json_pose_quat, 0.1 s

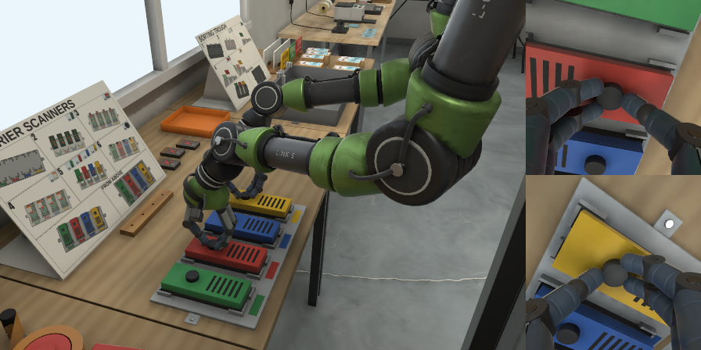R 497 -137 53, -2 -1 -100, -77 -63 2, 15, tips 0 -17 145, 12 15 147, -12 16 147. L 496 54 54, -3 0 -100, 99 12 -3, 15, tips 0 15 146, 12 -17 146, -12 -16 147. Base. Camera 173 670 623, 28 -81 -52, -95 -32 0
{"right": {"position": [0.497, -0.137, 0.053], "rotation": [0.009, 0.904, -0.428, -0.007], "gripper": 0.015, "thumb": [0.000, -0.017, 0.145], "index": [0.012, 0.015, 0.147], "middle": [-0.012, 0.016, 0.147]}, "left": {"position": [0.496, 0.054, 0.054], "rotation": [0.011, -0.664, -0.747, 0.010], "gripper": 0.015, "thumb": [0.000, 0.015, 0.146], "index": [0.012, -0.017, 0.146], "middle": [-0.012, -0.016, 0.147]}, "base": [0.000, 0.000, 0.000]}

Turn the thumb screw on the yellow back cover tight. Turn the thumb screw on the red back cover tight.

{"right": {"position": [0.495, -0.137, 0.052], "rotation": [0.009, 0.902, -0.431, -0.008], "gripper": 0.017, "thumb": [0.000, -0.018, 0.145], "index": [0.012, 0.016, 0.147], "middle": [-0.012, 0.017, 0.147]}, "left": {"position": [0.496, 0.054, 0.053], "rotation": [0.012, -0.668, -0.744, 0.010], "gripper": 0.016, "thumb": [0.000, 0.017, 0.146], "index": [0.012, -0.018, 0.146], "middle": [-0.012, -0.017, 0.147]}}
